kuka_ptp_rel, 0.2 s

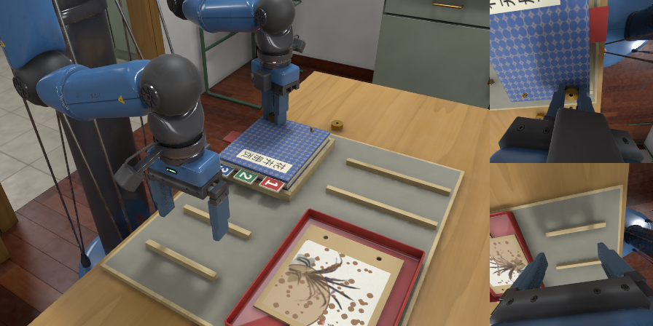R joints 5 -5 115 0 -109 -96, 399 -241 92, 1 0 -100, -100 -2 -1, 93. L joints -19 -14 118 0 -104 -87, 333 127 63, 0 0 -100, -96 27 0, 25. Torso joints 743. Base. Camera 747 -600 558, -45 66 -60, 84 54 -4

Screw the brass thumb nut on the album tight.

R: PTP_REL {A1 0.06, A2 -0.03, A3 0.03, A4 0.02, A5 0.01, A6 -0.05}
L: PTP_REL {A1 -0.41, A2 -0.09, A3 0.08, A4 -0.19, A5 0.09, A6 -22.94}
L: GRIP(0.4)
